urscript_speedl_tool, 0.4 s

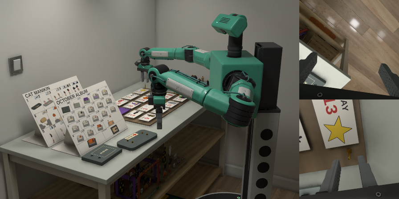R -34 794 2803, -1 100 0, -86 -1 51, 31. L 38 624 1567, 0 100 0, 2 0 -100, 110. Base. Camera 876, 0 32 95, 100 0 0

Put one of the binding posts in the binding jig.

speedl(in_tool([-0.016, -0.001, 0.063, 0.00, 0.00, 0.00]), a=5) # right
rq_move(192) # right
speedl(in_tool([0.000, 0.000, 0.000, 0.00, 0.00, 0.00]), a=5) # left
rq_move(0) # left
set_base([0.000, 0.000, 0.000])
